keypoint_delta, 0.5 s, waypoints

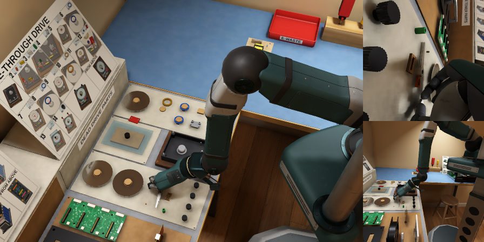R -70 1139 673, -34 76 56, -85 0 -52, 3, tips 18 33 107, 18 59 109, 6 43 69. Base. Camera 1145, 0 79 62, 100 0 0

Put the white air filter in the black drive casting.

R499492500497500497504500502t500501498i501497499m500500499 B500500500
